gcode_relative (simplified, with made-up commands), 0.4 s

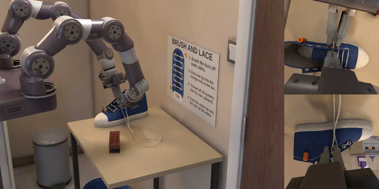R 488 -56 98, 12 77 -63, -99 2 -17, 12. L 488 -8 104, 12 -36 -93, -99 4 -15, 2. Base. Camera -353 -1557 782, 50 80 -35, 85 -53 -1

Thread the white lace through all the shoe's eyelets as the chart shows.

T1 G91 G1 X0.6 Y-1.5 Z21.2 A-3.5 B4.9 C-0.7 S12.0
T2 G91 G1 X0.5 Y6.7 Z7.9 A14.1 B-0.6 C0.2 S0.0
